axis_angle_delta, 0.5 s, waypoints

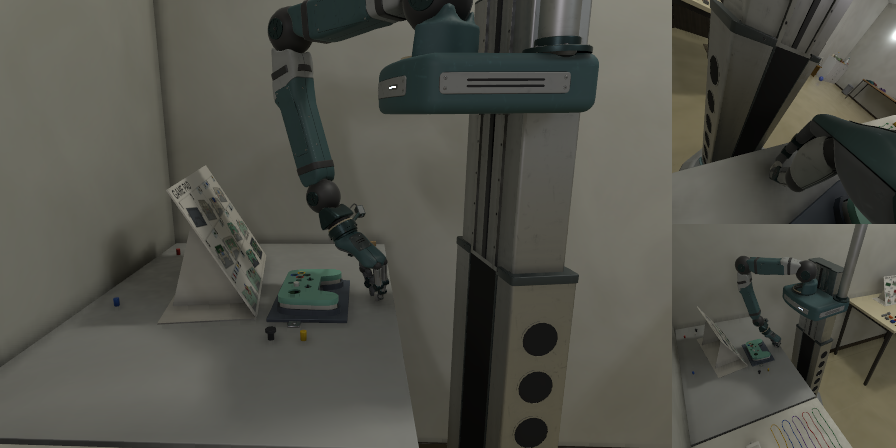R 138 -113 801, -18 -11 -98, -50 87 -1, 0, tips 15 36 124, 16 59 126, 6 44 67. Base. Camera 312 833 1178, -9 -97 -23, -100 9 -1

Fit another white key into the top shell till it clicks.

position: 2.3 -0.5 4.1; rotation: -0.83 0.00 -0.56 18.4; gripper: 0.0; thumb: 0.1 0.5 -0.1; index: 0.1 -0.6 -0.2; middle: 0.0 0.0 0.0
base: 0.0 0.0 0.0
